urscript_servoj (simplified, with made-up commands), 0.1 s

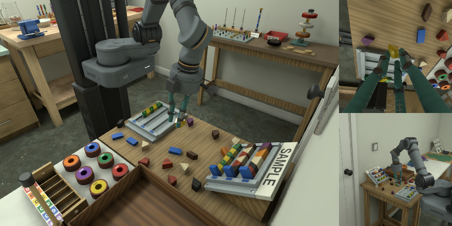R joints -52 77 34 96 -27 65 85, 470 -66 72, -14 -8 -99, 83 -55 -8, 26. Torso joints 732. Base. Camera 829 -522 531, -52 61 -59, 76 64 -1
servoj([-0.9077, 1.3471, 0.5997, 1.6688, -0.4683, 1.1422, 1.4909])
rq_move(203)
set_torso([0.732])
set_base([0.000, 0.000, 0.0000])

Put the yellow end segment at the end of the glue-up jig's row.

servoj([-0.9971, 1.5413, 0.4395, 1.9559, -0.4669, 0.8881, 1.1151])
rq_move(212)
